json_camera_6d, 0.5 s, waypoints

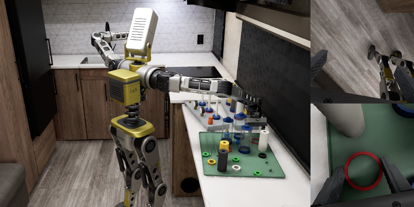R 576 202 1703, 3 99 -12, -100 2 -1, 60. L -128 -306 2243, 2 92 38, 68 27 -69, 110. Base. Camera 862, -1 -93 -38
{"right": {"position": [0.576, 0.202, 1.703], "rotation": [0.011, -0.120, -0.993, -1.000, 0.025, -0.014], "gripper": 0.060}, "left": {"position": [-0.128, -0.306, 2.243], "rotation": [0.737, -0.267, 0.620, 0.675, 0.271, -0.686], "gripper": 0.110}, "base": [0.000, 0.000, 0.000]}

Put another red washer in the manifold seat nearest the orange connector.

{"right": {"position": [0.576, 0.177, 1.693], "rotation": [0.011, -0.120, -0.993, -1.000, 0.024, -0.014], "gripper": 0.052}, "left": {"position": [-0.128, -0.306, 2.243], "rotation": [0.738, -0.267, 0.620, 0.675, 0.271, -0.686], "gripper": 0.110}, "base": [0.000, 0.000, 0.000]}
